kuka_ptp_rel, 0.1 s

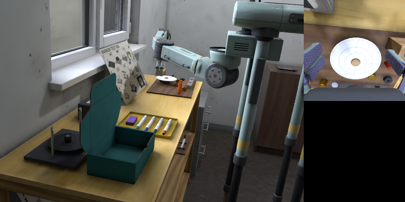R joints 28 97 89 54 -95 -95 -90, 603 -552 73, 0 0 -100, 12 -99 0, 120. Torso joints 618. Base. Camera 233 1313 521, 20 -93 -32, -97 -24 7

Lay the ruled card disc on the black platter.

PTP_REL {A1 -0.15, A2 -0.78, A3 0.16, A4 0.33, A5 0.52, A6 0.60, A7 -0.13}
